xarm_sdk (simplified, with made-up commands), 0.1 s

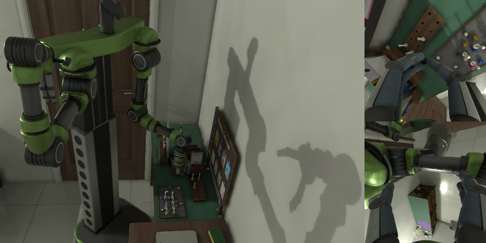R 188 -405 1668, -23 36 -90, 56 -71 -43, 126, tips 0 -75 146, 12 74 147, -12 74 147. L 401 229 890, 21 30 -93, -18 -92 -34, 5, tips 0 12 146, 12 -11 146, -12 -10 147. Base. Camera 1021 -940 2165, -42 71 -56, 83 55 9
right.set_servo_cartesian([188.4, -404.6, 1668.3, -154.8, -2.6, 37.4])
right.set_gripper_position(850)
right.move_thumb(0.0, -74.8, 145.6)
right.move_index(11.5, 73.6, 146.7)
right.move_middle(-11.5, 73.6, 146.7)
left.set_servo_cartesian([401.4, 228.9, 890.3, -160.1, -8.2, -13.9])
left.set_gripper_position(35)
left.move_thumb(0.0, 12.2, 145.5)
left.move_index(11.5, -10.5, 146.5)
left.move_middle(-11.5, -9.8, 146.7)
base.move(0.0, 0.0, 0.0)

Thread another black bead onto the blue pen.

right.set_servo_cartesian([188.1, -404.8, 1668.3, -154.8, -2.6, 37.4])
left.set_servo_cartesian([375.5, 293.6, 918.4, -154.2, -6.5, -34.7])
left.set_gripper_position(9)
left.move_thumb(0.0, 9.9, 144.4)
left.move_index(11.5, -9.2, 145.9)
left.move_middle(-11.5, -8.3, 146.1)
